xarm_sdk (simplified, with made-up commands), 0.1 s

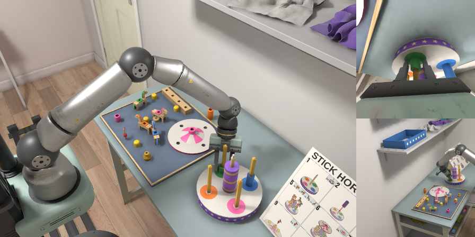R 560 -239 833, -33 -33 -88, 71 -71 0, 38. Camera 55 -749 1708, 40 63 -67, 83 -56 -3
arm.set_servo_cartesian([560.1, -238.5, 833.1, -180.0, 27.9, 45.0])
arm.set_gripper_position(292)

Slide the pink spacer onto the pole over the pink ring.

arm.set_servo_cartesian([560.1, -238.5, 842.1, -180.0, 27.9, 45.1])
